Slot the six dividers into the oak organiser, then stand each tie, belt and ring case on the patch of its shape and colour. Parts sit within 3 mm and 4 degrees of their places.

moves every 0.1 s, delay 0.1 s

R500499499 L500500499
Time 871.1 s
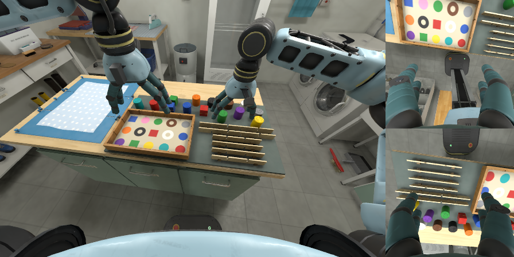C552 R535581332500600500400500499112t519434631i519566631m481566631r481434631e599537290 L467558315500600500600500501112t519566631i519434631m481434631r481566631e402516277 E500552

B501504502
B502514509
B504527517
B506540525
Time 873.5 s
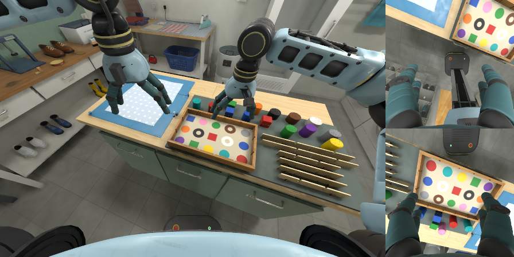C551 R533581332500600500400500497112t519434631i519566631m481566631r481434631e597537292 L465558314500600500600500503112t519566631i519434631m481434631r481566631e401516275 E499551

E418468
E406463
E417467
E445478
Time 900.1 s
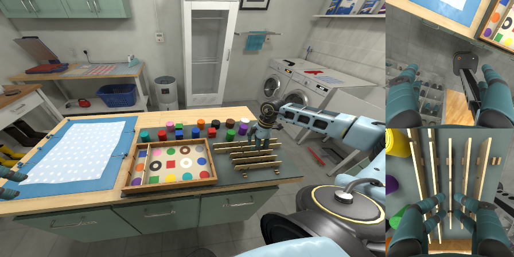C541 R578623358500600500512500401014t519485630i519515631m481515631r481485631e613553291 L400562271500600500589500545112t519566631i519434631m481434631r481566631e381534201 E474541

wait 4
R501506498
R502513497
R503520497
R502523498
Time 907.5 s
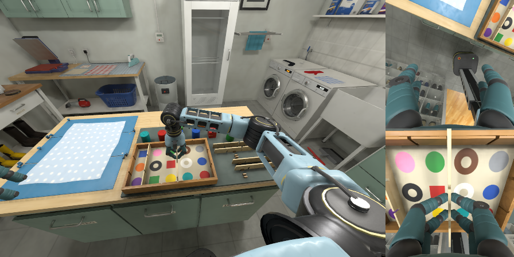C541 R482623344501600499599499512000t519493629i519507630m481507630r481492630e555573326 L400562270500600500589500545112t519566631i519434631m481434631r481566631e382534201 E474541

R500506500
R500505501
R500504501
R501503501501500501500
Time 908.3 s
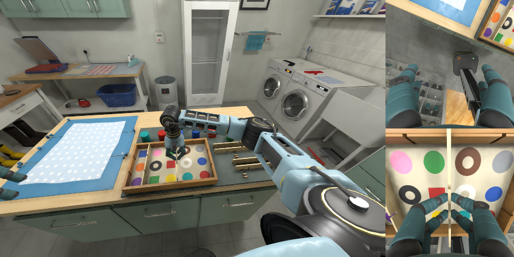C541 R481626344501600499599499512000t519492629i519507630m481507630r481492630e555574326 L400562270500600500589500545112t519566631i519434631m481434631r481566631e382534201 E474541

R501502499t500521487
hold
hold
R501506500
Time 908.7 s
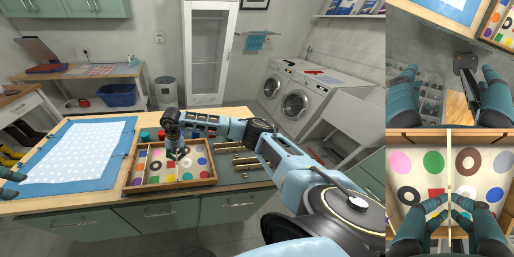C541 R481627344502600501599498512000t519492629i519507630m481507630r481492630e555574326 L400562270500600500589500545112t519566631i519434631m481434631r481566631e382534201 E474541

R501512500499500500500
R501516500
R501517500
R501514499
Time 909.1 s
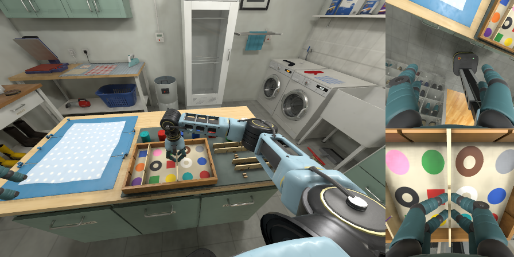C541 R481630344502600500599498512000t519492629i519507630m481507630r481492630e555576326 L400562270500600500589500545112t519566631i519434631m481434631r481566631e382534201 E474541

R501511499
hold
hold
hold
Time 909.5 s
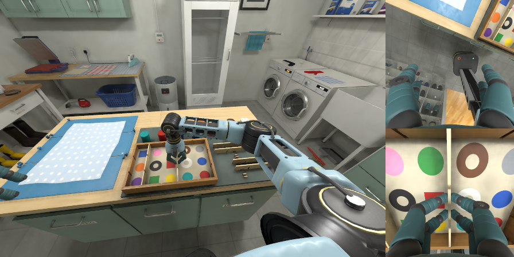C541 R481634344502600500599498512000t519492629i519507630m481507630r481492630e555577325 L400562270500600500589500545112t519566631i519434631m481434631r481566631e382534201 E474541

hold
R501501499
R501503499
R501504499500499499500
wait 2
R501504500500500500500
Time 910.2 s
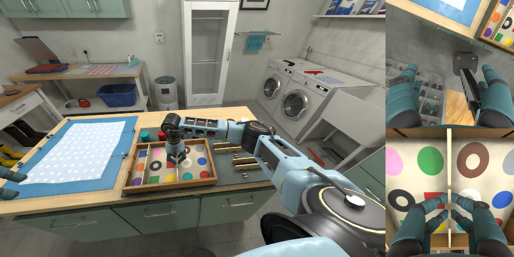C541 R481634345502600499599498513000t519492629i519507630m481506630r481492630e554577325 L400562270500600500589500545112t519566631i519434631m481434631r481566631e382534201 E474541

R501500500
hold
hold
hold
hold
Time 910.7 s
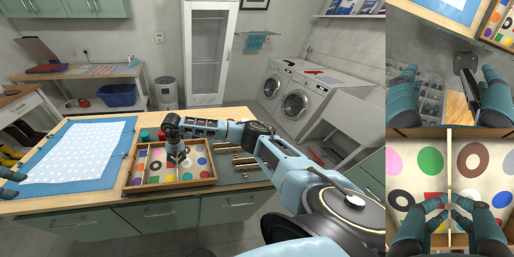C541 R481634345502600499599498513000t519492629i519507630m481506630r481492630e554577325 L400562270500600500589500545112t519566631i519434631m481434631r481566631e382534201 E474541

hold
R501501499
R501503499
R501504499
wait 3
R501500500
hold
hold
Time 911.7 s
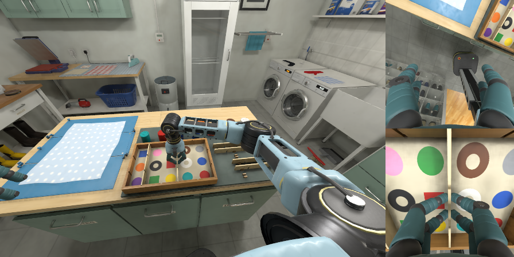C541 R481634345502600499599498513000t519492629i519507630m481506630r481492630e554577325 L400562270500600500589500545112t519566631i519434631m481434631r481566631e382534202 E474541

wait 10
Rt500512494i500478487m500478487r500523487
R501503499t500501499i500498499m500498499r500502499
R501504499t500498500i500502500m500502500r500498500
Rt500496500i500504500m500504500r500496500
Rt500497500
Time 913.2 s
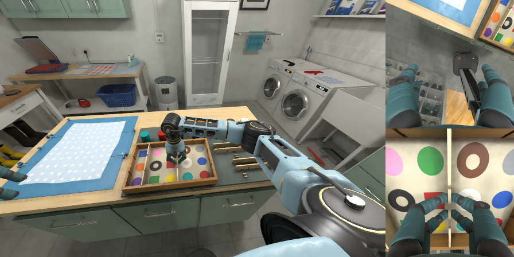C541 R481634345502600499599498513002t519490629i519509630m481509631r481490631e554577325 L400562270500600500589500545112t519566631i519434631m481434631r481566631e382534201 E474541

hold
Ri500503500m500504500r500498500
Rt500499501r500498500
R501495499t500498502i500503501
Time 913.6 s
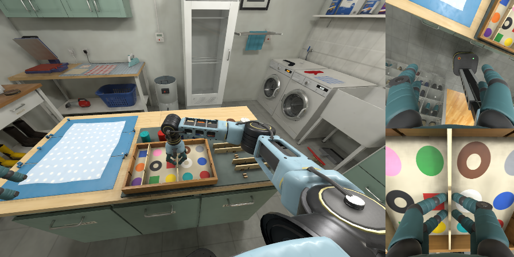C541 R481635344502600499599498513008t519488629i519512630m481512630r481487630e554577325 L400562270500600500589500545112t519566631i519434631m481434631r481566631e382534201 E474541

R501487499m500502501r500498501
R502475500500501500500t500498501i500502501
R505463501500504500500
R514456504500510500500
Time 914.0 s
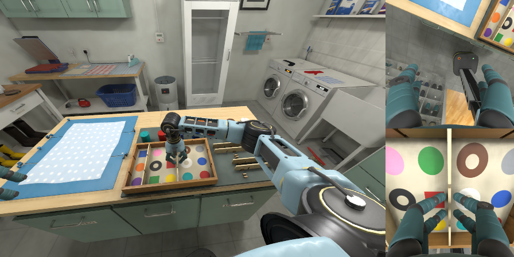C541 R482631344502600499599498512012t519486631i519514631m481515631r481485631e555575326 L400562270500600500589500545112t519566631i519434631m481434631r481566631e382534201 E474541

R528456508500519500500
R544462513500527500500
R556471517500533500500
R565480520500536500500
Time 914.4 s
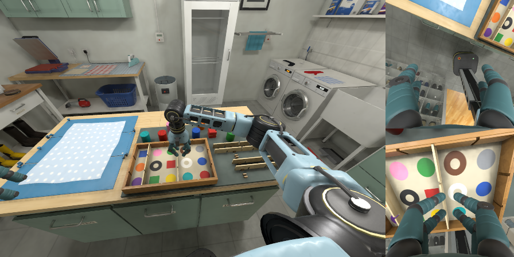C541 R490618347502600499600498492013t519485631i519515631m481515631r481485631e564570326 L400562270500600500589500545112t519566631i519434631m481434631r481566631e382534201 E474541

R570488522500538500500
R574494523500538500500
R576497524500538500500
R578498524500538500500
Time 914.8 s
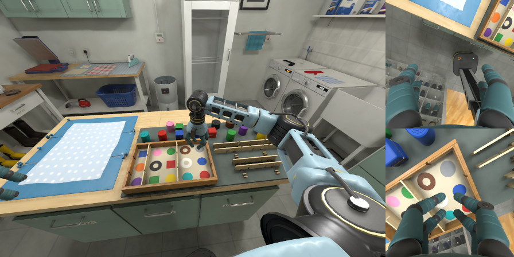C541 R511614354501600499589499454013t519485631i519515631m481515631r481485631e581568321 L400562270500600500589500545112t519566631i519434631m481434631r481566631e382534201 E474541

R579499524500538500500
R581499525501537499500
R582500525501537499500
R583501526501537499500
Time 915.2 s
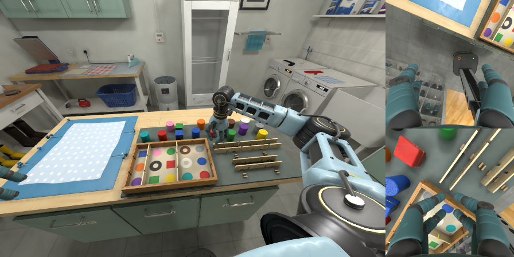C541 R535614363500600499563499422013t519485631i519515631m481515631r481485631e595564312 L400562270500600500589500545112t519566631i519434631m481434631r481566631e381534201 E474541

R582503525501536499500
R578507524501534499500
R569512521501530499500
R557517517501524499500
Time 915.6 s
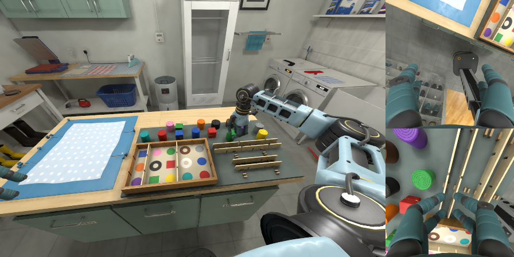C541 R560615371500600499529499404013t519485631i519515631m481515631r481485631e602561306 L400562270500600500589500545112t519566631i519434631m481434631r481566631e381534201 E474541

R541521512
R526521507501508499500
R513514503
hold
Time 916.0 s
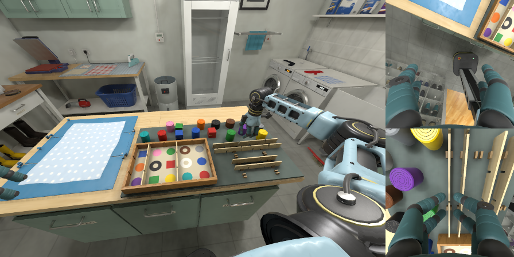C541 R573621375500600500512500401013t519485631i519515631m481515631r481485631e603562305 L400562270500600500589500545112t519566631i519434631m481434631r481566631e381534201 E474541

R502502499
hold
R500500499
hold
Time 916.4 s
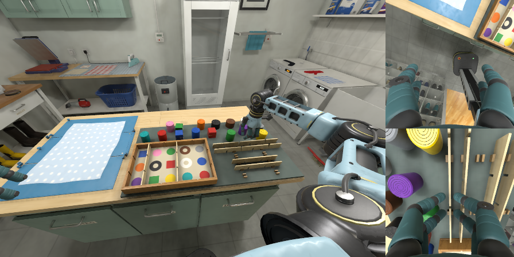C541 R574623376500600500511500401013t519485631i519515631m481515631r481485631e603562305 L400562270500600500589500545112t519566631i519434631m481434631r481566631e381534201 E474541

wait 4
R499499498
R498499498
hold
hold
hold
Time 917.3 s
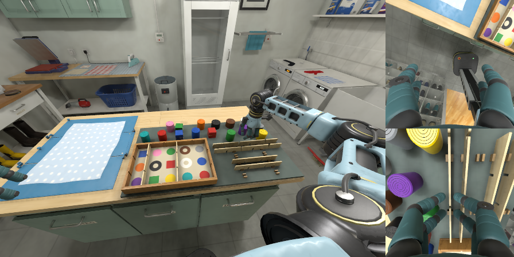C541 R574623375500600500511500401013t519485631i519515631m481515631r481485631e603562305 L400562270500600500589500545112t519566631i519434631m481434631r481566631e381534201 E474541

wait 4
R501505499
R501512499
R501520499
R501524499
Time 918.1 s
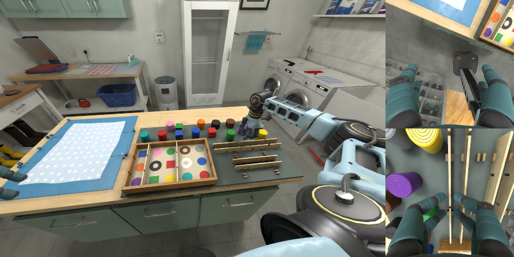C541 R574625375500600500512500401013t519485631i519515631m481515631r481485631e603563305 L400562270500600500589500545112t519566631i519434631m481434631r481566631e381534201 E474541

R501523499
R500521499
R500517498
R499513498
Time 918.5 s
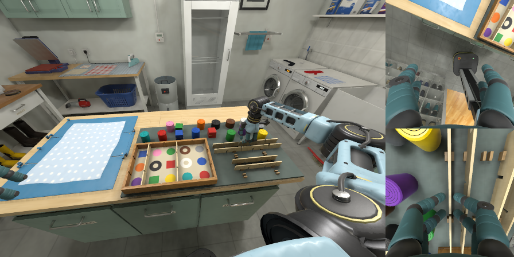C541 R574632375500600500512500401013t519485631i519515631m481515631r481485631e602564305 L400562270500600500589500545112t519566631i519434631m481434631r481566631e381534201 E474541

R500508498
R500504499
hold
hold
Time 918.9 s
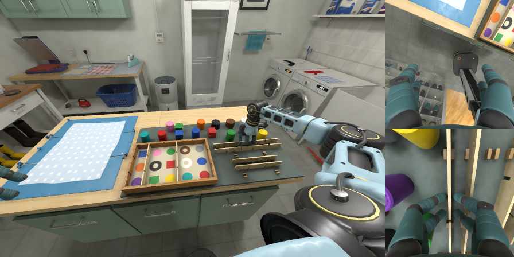C541 R574635375500600500512500401013t519485631i519515631m481515631r481485631e602565305 L400562270500600500589500545112t519566631i519434631m481434631r481566631e381534201 E474541

hold
Rt500505500i500495500m500494500r500506500
hold
Rt500506500i500495500m500494500r500506500
Rt500506500i500495500m500494500r500506500
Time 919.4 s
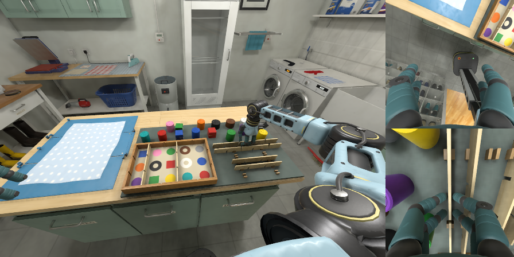C541 R574635375500600500512500401006t519489631i519511631m481510632r481489631e602565305 L400562270500600500589500545112t519566631i519434631m481434631r481566631e381534201 E474541

R500498499t500506500i500495500m500496500r500506500
R500492499t500502499i500498499m500497499r500503499
R500483499t500511494i500483491m500481490r500517491
R499471499t500520487i500469479m500467478r500530479
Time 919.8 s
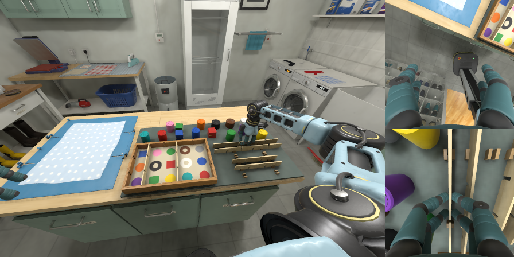C541 R574634375501600500512500401002t519492632i519510632m481509632r481491632e602564305 L400562270500600500589500545112t519566631i519434631m481434631r481566631e381534201 E474541

R496461498t500526482i500462470m500460468r500538469
R485456495t500525483i500463471m500461469r500537470
R472455493t500524484r500536471
R454462489
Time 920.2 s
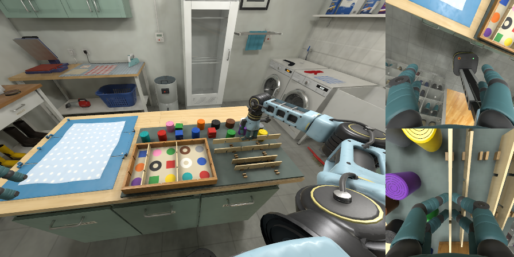C541 R572623375500600500512500401000t519494630i519508631m481508631r481493631e603562305 L400562270500600500589500545112t519566631i519434631m481434631r481566631e381534201 E474541

R438470486e485500516
R427480483
R422487482
R420493481
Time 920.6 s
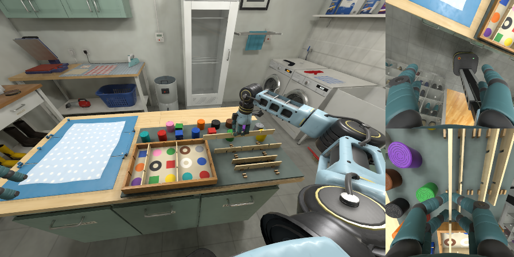C541 R553614371501600501511500401000t519494630i519508631m481508631r481493631e598563310 L400562270500600500589500545112t519566631i519434631m481434631r481566631e381534201 E474541

R419497481
R419498481
R419499482
R419499481
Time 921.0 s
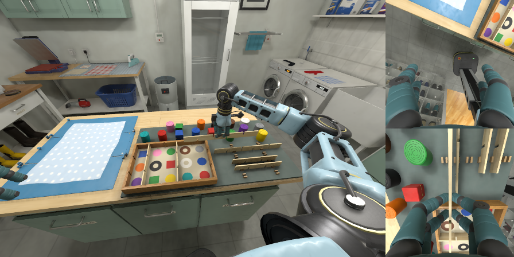C541 R528613365501600500511500401000t519494630i519508631m481508631r481493631e585567319 L400562270500600500589500545112t519566631i519434631m481434631r481566631e381534201 E474541

R418499481
R419500481500499501500
R419501481t500523485
R422503482
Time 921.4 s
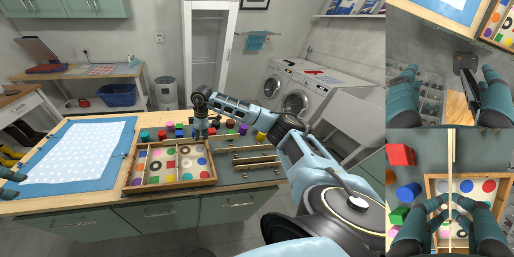C541 R503613360501600500512500401000t519494630i519508631m481508631r481493631e567570325 L400562270500600500589500545112t519566631i519434631m481434631r481566631e382534201 E474541

R426507483500500501500
R434512485
R445516487
R461521490
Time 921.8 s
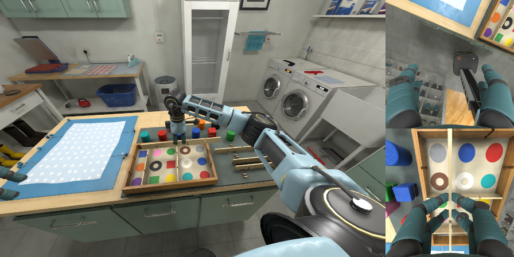C541 R480616355501600500512499401000t519494630i519508631m481508631r481493631e548571327 L400562270500600500589500545112t519566631i519434631m481434631r481566631e382534201 E474541

R475522493
R488517496
R495510498
hold
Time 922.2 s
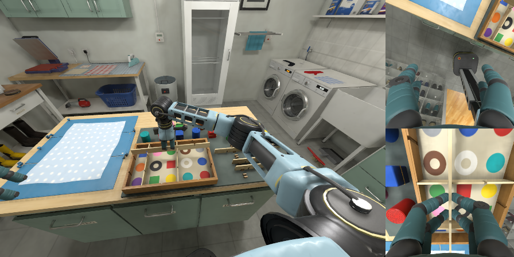C541 R471622353501600500512500401000t519494630i519508631m481508631r481493631e543573325 L400562270500600500589500545112t519566631i519434631m481434631r481566631e382534201 E474541

R501501500
hold
hold
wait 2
R502499500
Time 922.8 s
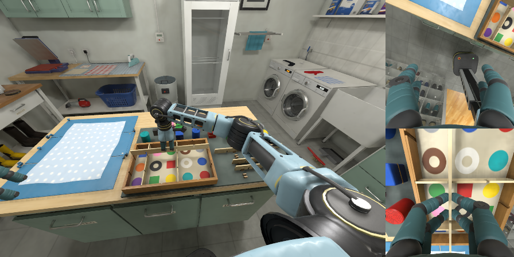C541 R471622353500600500512500401000t519494630i519508631m481508631r481493631e543573325 L400562270500600500589500545112t519566631i519434631m481434631r481566631e382534201 E474541

R503499500
hold
hold
Rt500523486m500461468
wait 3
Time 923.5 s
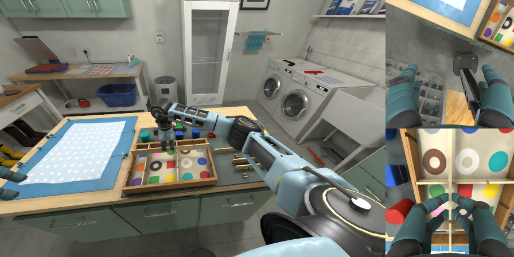C541 R472622353500600500512500401000t519494630i519508630m481508631r481493631e543573325 L400562270500600500589500545112t519566631i519434631m481434631r481566631e382534201 E474541

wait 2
R501501499499500501500
R500503499498500502500
R500505499497500502500
R500506499498500502500
R501506499
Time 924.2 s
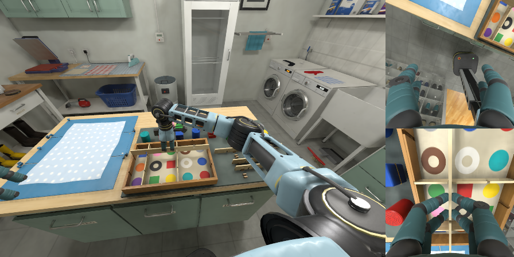C541 R471624353498600497512498401000t519494630i519508630m481508631r481493631e543574325 L400562270500600500589500545112t519566631i519434631m481434631r481566631e382534201 E474541

R502505499
R503504499
R503503500
R502503500
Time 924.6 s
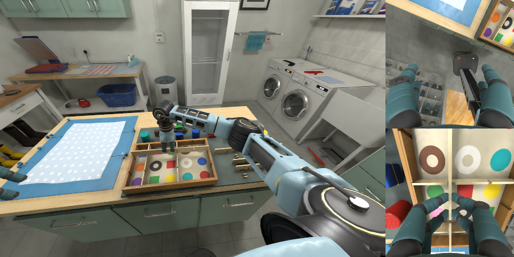C541 R472625353498600497512498401000t519494630i519508630m481508631r481493631e544575325 L400562270500600500589500545112t519566631i519434631m481434631r481566631e382534201 E474541

R501504499500500499500
R501505499
hold
Rt500522487i500463471
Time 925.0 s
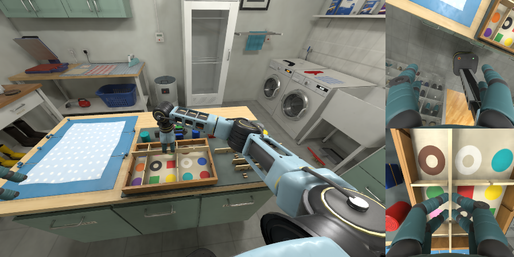C541 R472627353499600497512497401000t519494630i519508630m481508631r481493631e543575325 L400562270500600500589500545112t519566631i519434631m481434631r481566631e382534201 E474541

hold
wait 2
R501502499
R501504499
R501506499
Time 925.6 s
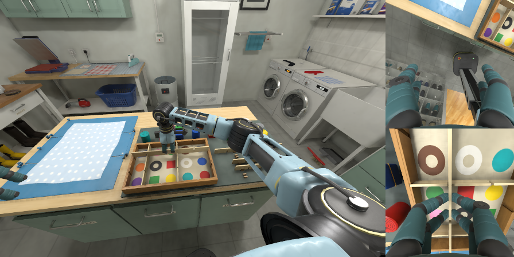C541 R471628353499600497512497401000t519493630i519508630m481508631r481493631e543575325 L400562270500600500589500545112t519566631i519434631m481434631r481566631e382534201 E474541

R501507499
R501507499
R501507499
R501507500
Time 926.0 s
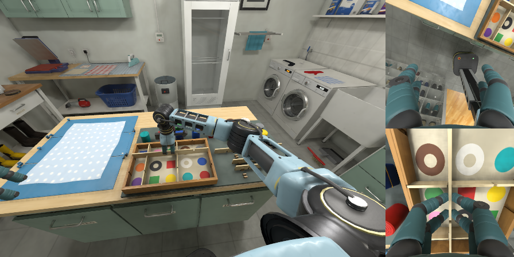C541 R471630353499600497512497401000t519493630i519508630m481508631r481493631e543576325 L400562270500600500589500545112t519566631i519434631m481434631r481566631e382534201 E474541

R501507500
R501507500
R501507499
R501508499
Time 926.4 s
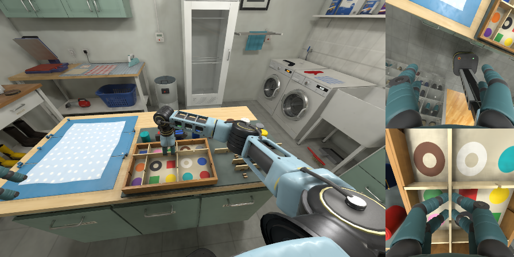C541 R471632353499600497512497401000t519493630i519508630m481508631r481493631e543577324 L400562270500600500589500545112t519566631i519434631m481434631r481566631e382534201 E474541

R501507499
hold
hold
hold
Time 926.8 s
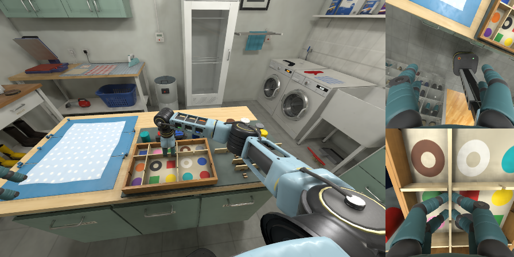C541 R471634353499600497512497401000t519493630i519508630m481508631r481493631e542578324 L400562270500600500589500545112t519566631i519434631m481434631r481566631e382534201 E474541

Rt500515492i500474483m500472481r500526483
Rt500504499i500493497m500493497r500507497
Rt500498500i500502500m500502500r500498500
Rt500497500i500504500m500504500r500497500
Rt500493500i500506500m500507500r500493500
Rt500491500i500508500m500509499r500491499
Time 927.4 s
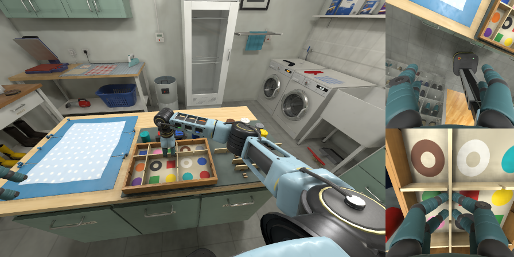C541 R471634353499600497512497401006t519490630i519512631m481512631r481490631e542578324 L400562270500600500589500545112t519566631i519434631m481434631r481566631e382534201 E474541

Ri500506501m500506500r500493500
Rt500497501i500503500
R501496499
R501488499
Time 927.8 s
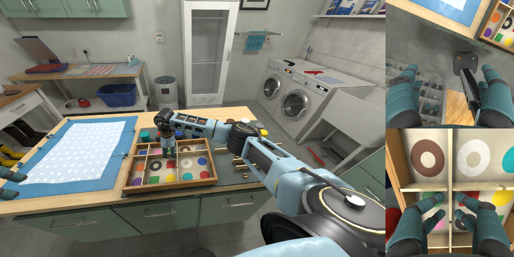C541 R471634353499600497512497401018t519483631i519517631m481517631r481483631e543578324 L400562270500600500589500545112t519566631i519434631m481434631r481566631e382534201 E474541

R504479500
R511468500
R522463502
R540463504
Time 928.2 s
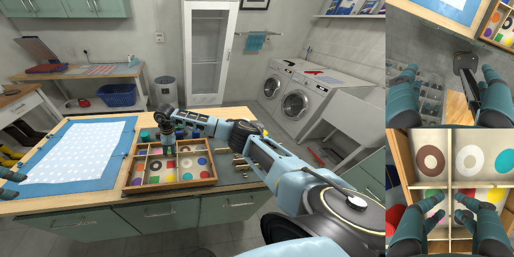C541 R474626353499600498512498401017t519483631i519517631m481518631r481483631e546575325 L400562270500600500589500545112t519566631i519434631m481434631r481566631e382534201 E474541

R557468506500500499500
R571476508
R579484509500500499500
R583492509
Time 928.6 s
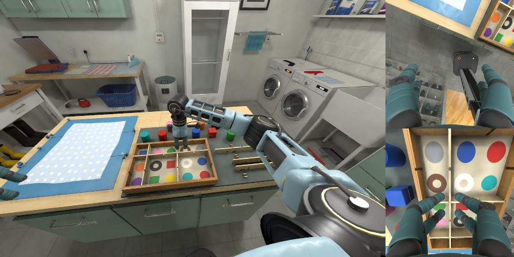C541 R492618356499600498512498401017t519483631i519517631m481518631r481483631e562572326 L400562270500600500589500545112t519566631i519434631m481434631r481566631e382534201 E474541

R585496509
R586498508500500499500
R585499508501500499500
R585500509
